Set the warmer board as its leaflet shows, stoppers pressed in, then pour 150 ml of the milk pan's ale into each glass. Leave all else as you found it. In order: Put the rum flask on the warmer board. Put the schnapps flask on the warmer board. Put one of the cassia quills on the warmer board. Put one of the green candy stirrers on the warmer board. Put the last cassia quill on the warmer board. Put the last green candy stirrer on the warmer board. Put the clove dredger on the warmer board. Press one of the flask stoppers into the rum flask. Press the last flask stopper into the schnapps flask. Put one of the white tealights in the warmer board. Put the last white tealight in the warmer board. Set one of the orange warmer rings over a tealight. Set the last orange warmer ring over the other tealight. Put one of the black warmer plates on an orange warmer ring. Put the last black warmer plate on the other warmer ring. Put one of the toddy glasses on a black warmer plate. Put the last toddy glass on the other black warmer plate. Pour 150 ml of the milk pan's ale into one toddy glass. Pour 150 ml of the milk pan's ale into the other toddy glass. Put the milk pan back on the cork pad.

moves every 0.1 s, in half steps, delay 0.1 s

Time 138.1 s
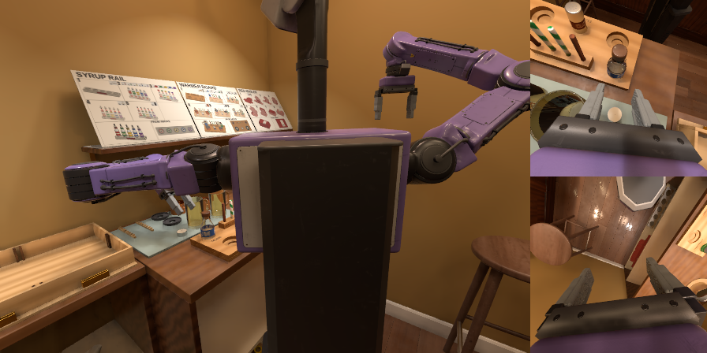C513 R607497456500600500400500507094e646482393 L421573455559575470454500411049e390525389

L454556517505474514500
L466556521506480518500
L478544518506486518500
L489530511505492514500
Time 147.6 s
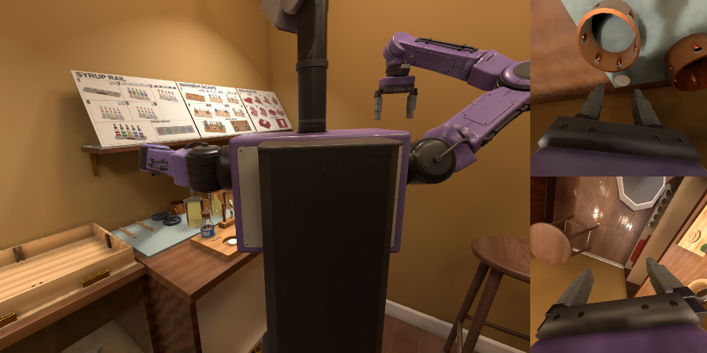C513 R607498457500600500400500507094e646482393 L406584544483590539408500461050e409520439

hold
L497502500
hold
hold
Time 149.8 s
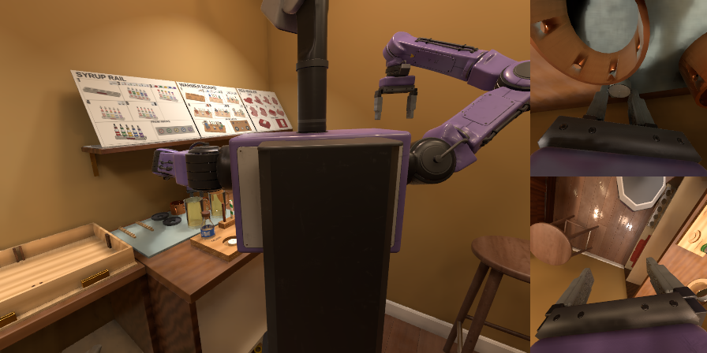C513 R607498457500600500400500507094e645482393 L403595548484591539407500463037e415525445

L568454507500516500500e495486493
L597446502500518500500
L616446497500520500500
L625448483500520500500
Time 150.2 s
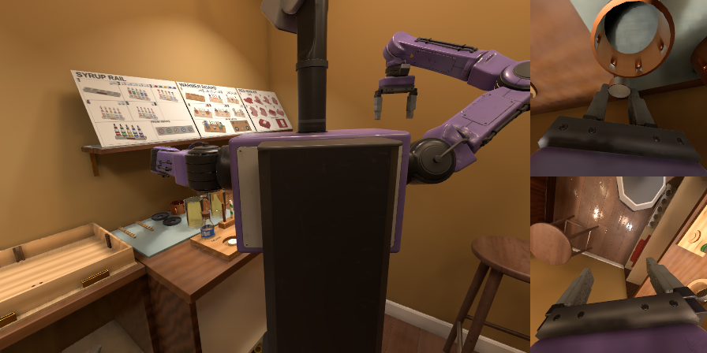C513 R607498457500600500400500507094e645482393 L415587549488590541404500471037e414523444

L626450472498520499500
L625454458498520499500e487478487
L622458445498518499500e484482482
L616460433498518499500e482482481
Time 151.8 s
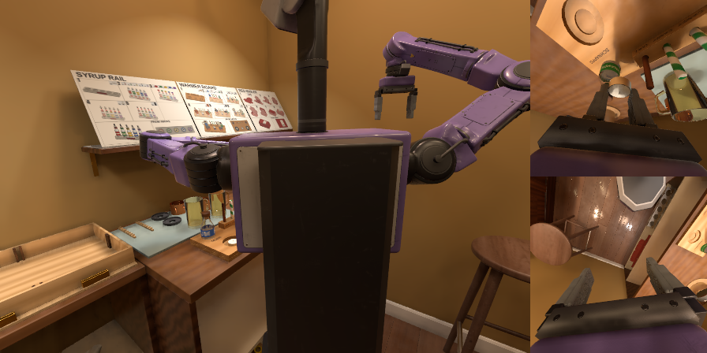C513 R607498456500600500400500507094e645482393 L485572497495590542400499490037e410510439

L595580453498472499500
L579586468498468499500
L560582478501466498500e586524555
L534566489501470498500
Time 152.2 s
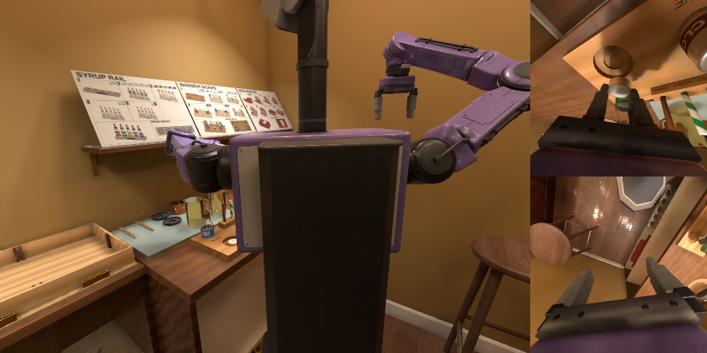C513 R608498457500600500400500507094e646482393 L500585490488591540403499474037e425510452

L515546494501478498500
L504524498
hold
L500504500500498500500
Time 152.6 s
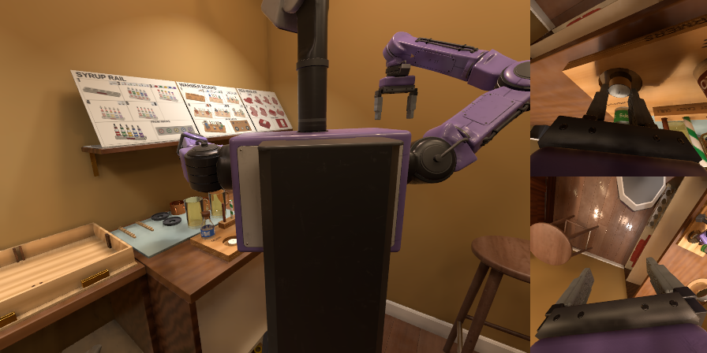C513 R607498457500600500400500507094e646482393 L503593489484591539407500463037e434513456

L500500500
L500500500
hold
L500500500
L500504500500500497500
L500506500
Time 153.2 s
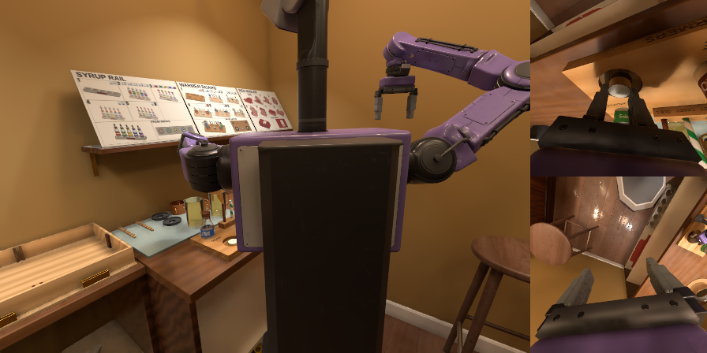C513 R607498457500600500400500507094e646482393 L503593489484591539408500462037e434513456

L498510499
L498510499
L498510499
L500510500
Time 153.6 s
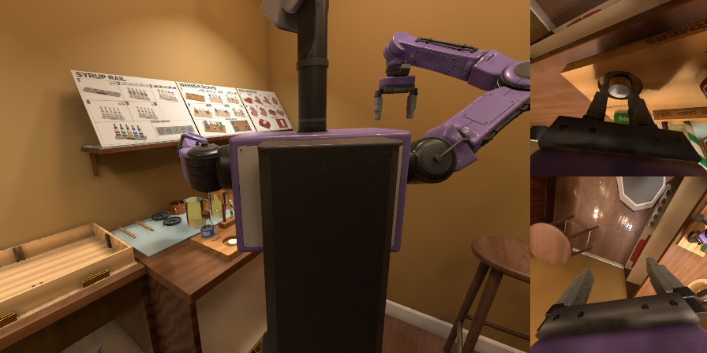C513 R607498457500600500400500507094e646482393 L503594489485591539408501462037e434514456

L501510498
L501510498
hold
hold
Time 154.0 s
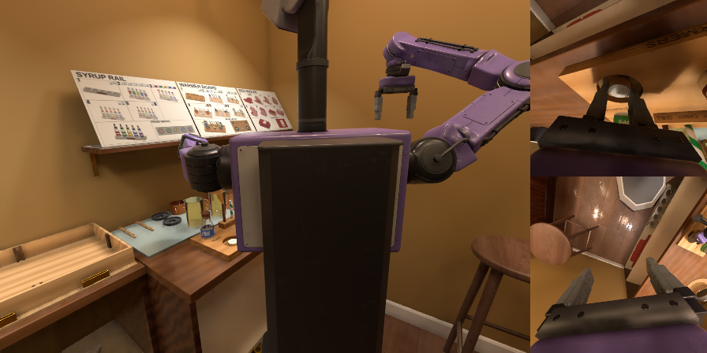C513 R607498457500600500400500507094e646482393 L503596489485591539407501462037e434515457

L500502500
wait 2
L500502500501500498510
L500502500501500498507
hold
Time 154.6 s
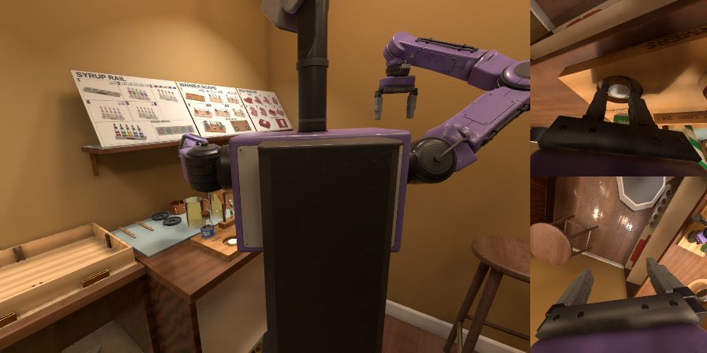C513 R607498456500600500400500507094e646482393 L503596488485591539407501462042e434515457

hold
L500502500497502500500
L501498498494506501500
L502490497493514499500
L505482494488524499500
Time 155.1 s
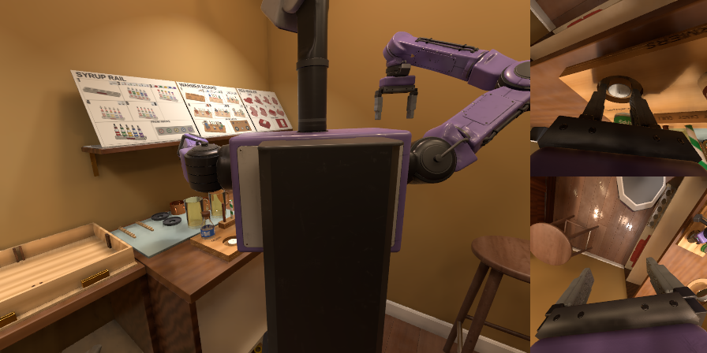C513 R607498456500600500400500507094e646482393 L503596488485591539407501463043e434515457

L506474492485532496500e467500484
L509472489481538495500e465502483
L506472489481540495500e464504482
L502472491480542497500
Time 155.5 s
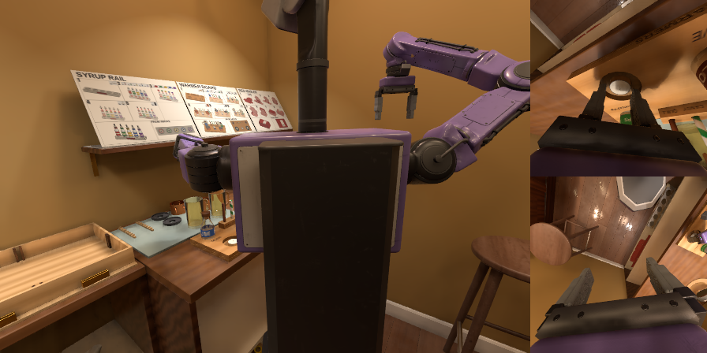C513 R608498457500600500400500507094e645482393 L504593487493594534402500479044e430515455

L494472495480542500500
L486470502480542500500
L477468507479542501503
L466466514479542501500
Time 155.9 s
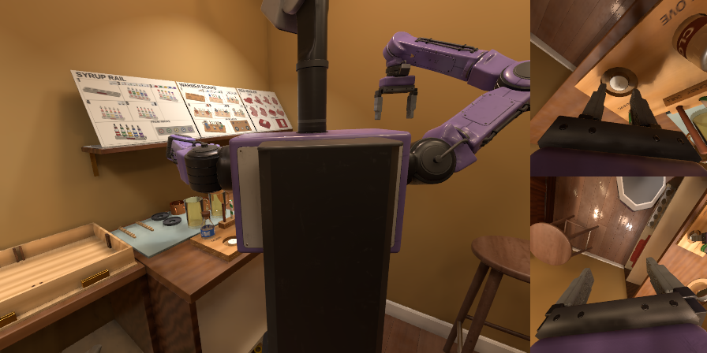C513 R607498457500600500400500507094e645482393 L504588486501597523400500503044e425514452

L457466519479542504505e475500483
L450466525481542505500e475502483
L443466531482542506506
L438464537481542508500
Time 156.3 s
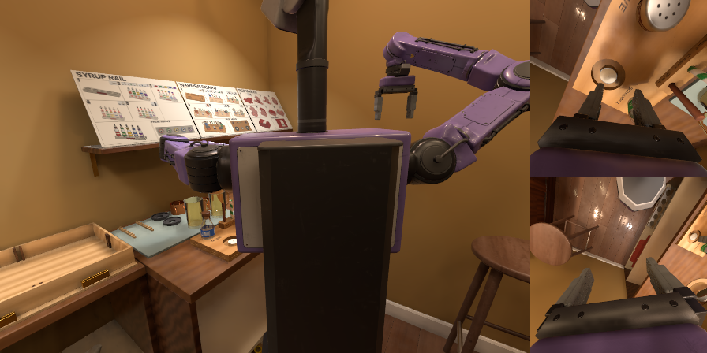C513 R607497457500600500400500507094e645482393 L497582489503599511404500528052e420514449

L433464544481542508506
L429466549483542509500
L424466552483544512507e506500505
L420466557483544512500
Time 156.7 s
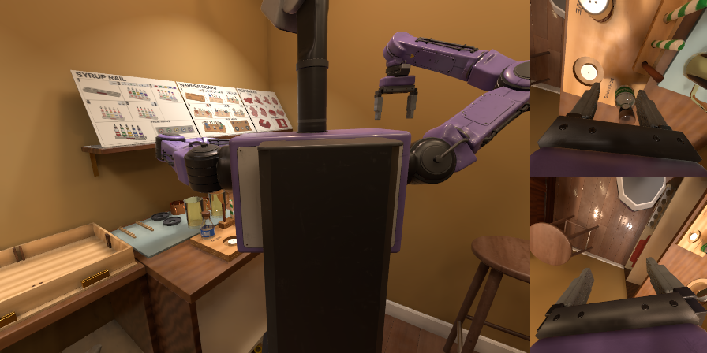C513 R607498457500600500400500507094e646482393 L486576496500600500414500550064e418512447

L416468561485542513506
L414472567486542515500
L412474571488542516507
L408478572486542517500
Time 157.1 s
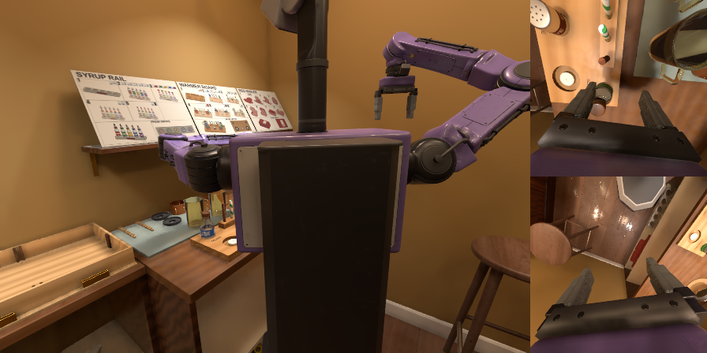C513 R607498457500600500400500507094e646482393 L472571506492599491429501570077e421512449

L404482574488542519500e537504524
L399488573490542520500e537514524
L396498571491540521500e536524523
L393510566491538521500
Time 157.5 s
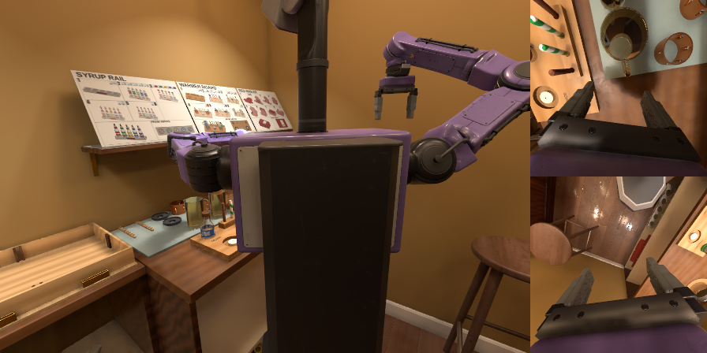C513 R608498457500600500400500507094e646482393 L457567519480597487449501586084e427512453

L390526556493536522500
L388544539494534521500
L390558523498528519500
L394562509500522513500
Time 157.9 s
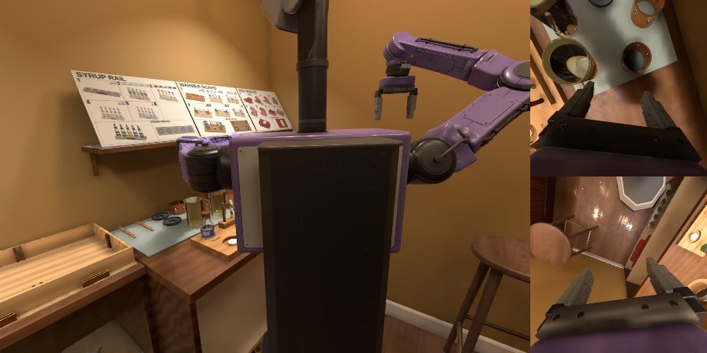C513 R608498457500600500400500507094e646482393 L439571529467593487468501595084e432517456

Re500500500 L410558501501514508500e465532483
L434544497502508504500
L460528496502504501500
L480514497
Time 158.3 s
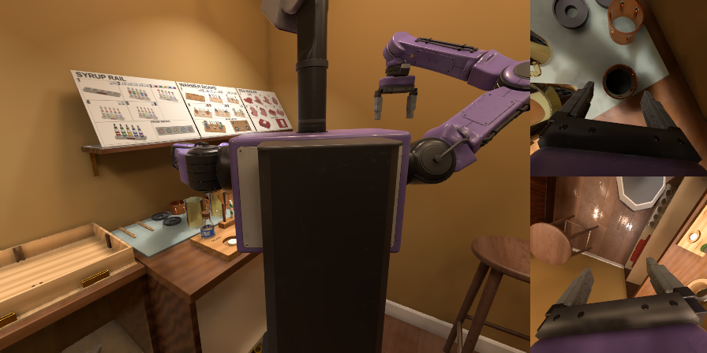C513 R607497457500600500400500507094e646482393 L423580530461591490478501597084e427522453

hold
hold
hold
hold
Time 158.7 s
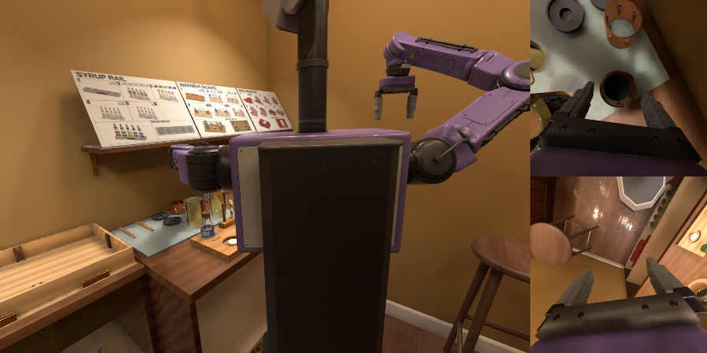C513 R607498457500600500400500507094e645482393 L421582529460591491479500598084e426523453

hold
hold
L498500499
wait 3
L497510500
L494522498
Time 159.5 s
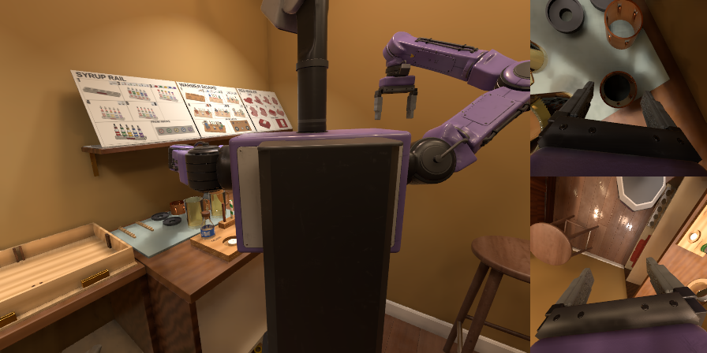C513 R607498457500600500400500507094e645482393 L420582529460591491479500598084e425523452

L490540497
L487550497
L488546499
L491534498
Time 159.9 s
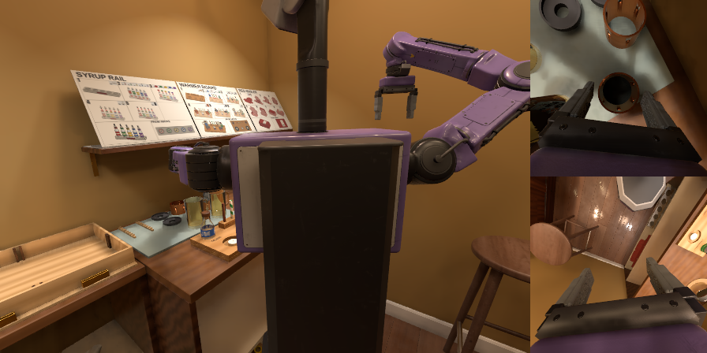C513 R607498457500600500400500507094e645482393 L419587529460591491478500598084e425525452

L496520499
L498508499
hold
L500500500500500500475
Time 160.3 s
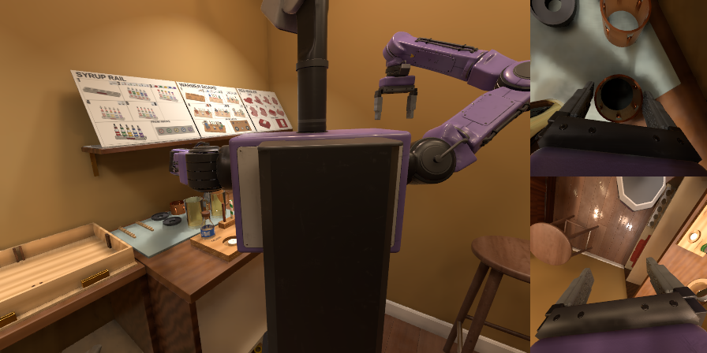C513 R607498457500600500400500507094e645482393 L418592529460591491478500598084e426526452

hold
L500500500
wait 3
L504488501500502500500
L510474500500504500500
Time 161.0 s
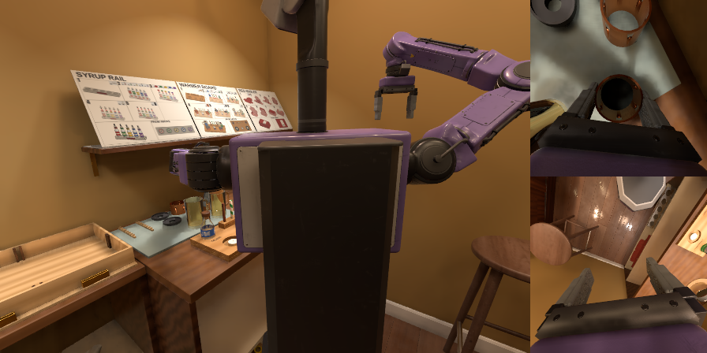C513 R607498457500600500400500507094e645482393 L418592529460591491478500598071e426526452

L526448503500508500500e494482498
L543426503500512500500e497476500
L566408501500516500500e499468502
L578402498500518500500
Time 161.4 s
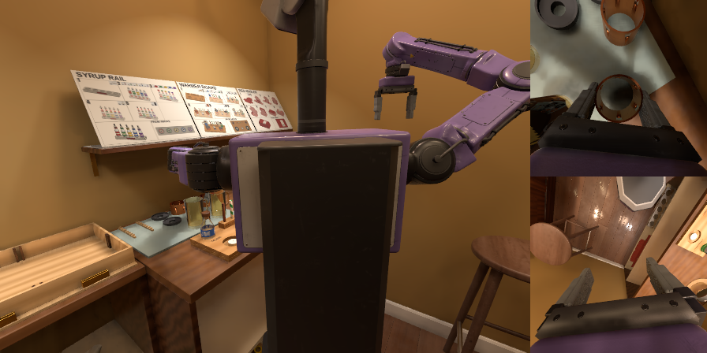C513 R607498457500600500400500507094e645482393 L421586529460591493482500598071e425524452

L590404489500518500500
L594410480500518500500
L600420467500516500500
L601432455500516500500e501460496
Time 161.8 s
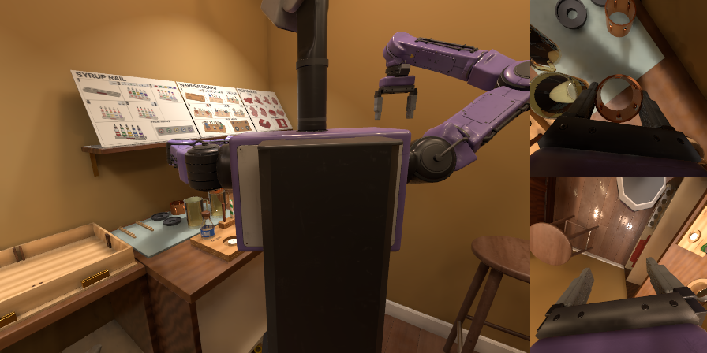C513 R607498457500600500400500507094e646481393 L435570528459591498493499600071e425517452

L604448442497514500500e504468498
L606460433497514500500
L606474426497512500500
L606484420498510499500
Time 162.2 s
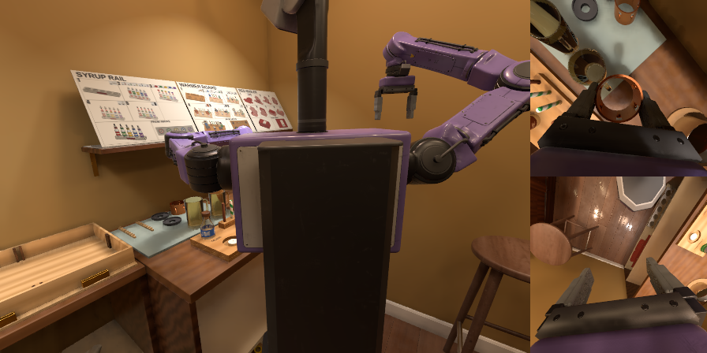C513 R607498457500600500400500507094e645482393 L453560519459591501502499600071e425510451

L604496416498506499500e516470502
L601504414e521476506
L601516414
L599526415497496500500
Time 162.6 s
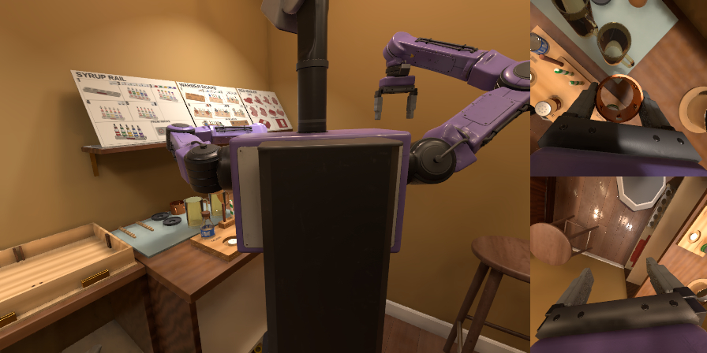C513 R607498457500600500400500507094e645482393 L470558506459591503507499600071e427505451

L599542420498490499500
L595556427500484500500e557502527
L590574441500478500500e564520532
L584588454498474499500e568532533
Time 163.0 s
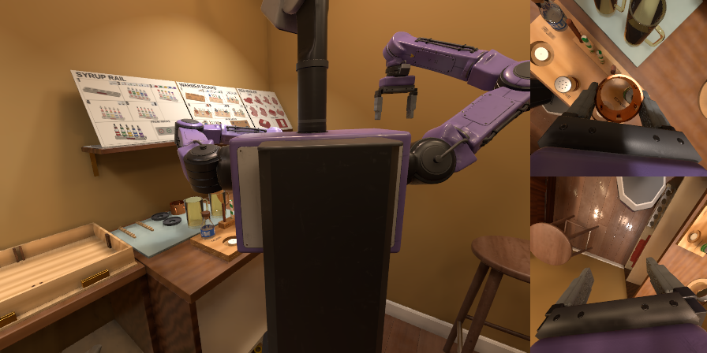C513 R607498457500600500400500507094e645482393 L486564492459591501502500600071e434502454

L575594472498472499500e569542531
L564594484498472499500e563548527
L545578492501476498500e546544519
L527556495501482498500
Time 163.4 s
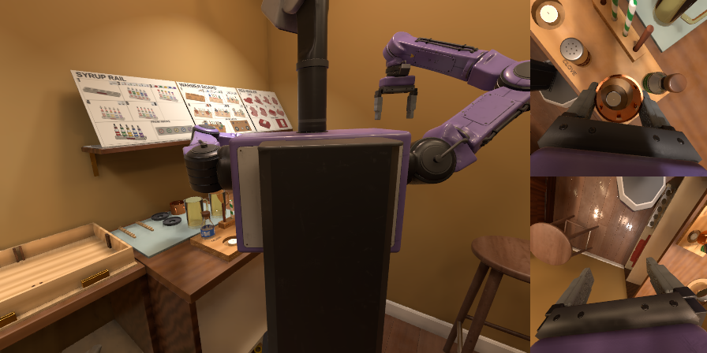C513 R608498457500600500400500507094e646482393 L499579486459591494487501599071e446509460

L511530499
L503514500
hold
hold
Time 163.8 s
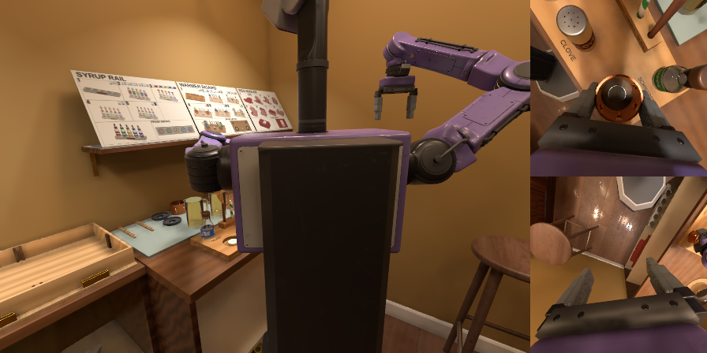C513 R607498457500600500400500507094e645482393 L503587486460591491479500598071e449513461

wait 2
L500500500
L500504500499500502500
L500508500
L500510500
